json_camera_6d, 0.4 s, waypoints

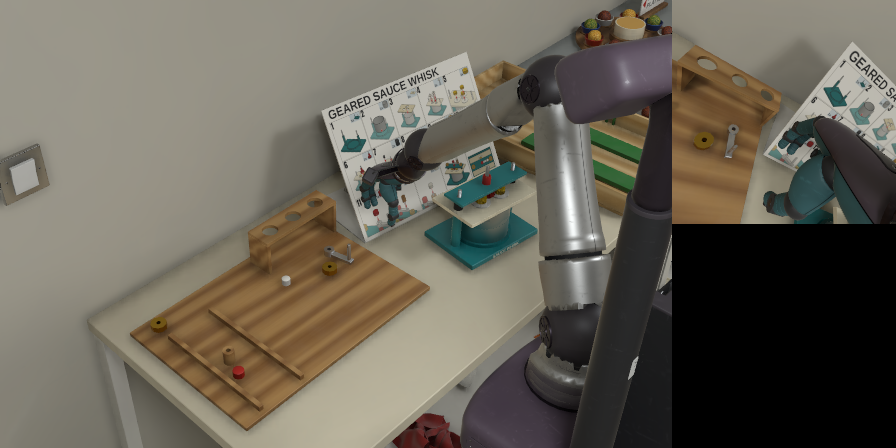R 91 -27 1829, 1 78 62, -52 -53 67, 57, tips 15 10 124, 24 83 125, 6 83 125, -10 40 66, -21 39 59. Base. Camera 1248, -1 -79 -62
{"arm": {"position": [0.091, -0.027, 1.829], "rotation": [-0.852, 0.331, -0.406, -0.523, -0.526, 0.671], "gripper": 0.057, "thumb": [0.015, 0.010, 0.124], "index": [0.024, 0.083, 0.125], "middle": [0.006, 0.083, 0.125], "ring": [-0.010, 0.040, 0.066], "little": [-0.021, 0.039, 0.059]}, "base": [0.000, 0.000, 0.000]}

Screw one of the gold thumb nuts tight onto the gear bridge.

{"arm": {"position": [-0.001, 0.030, 1.827], "rotation": [-0.871, 0.311, -0.380, -0.491, -0.536, 0.686], "gripper": 0.058, "thumb": [0.015, 0.010, 0.124], "index": [0.024, 0.082, 0.125], "middle": [0.006, 0.083, 0.125], "ring": [-0.010, 0.040, 0.066], "little": [-0.021, 0.039, 0.059]}, "base": [0.000, 0.000, 0.000]}
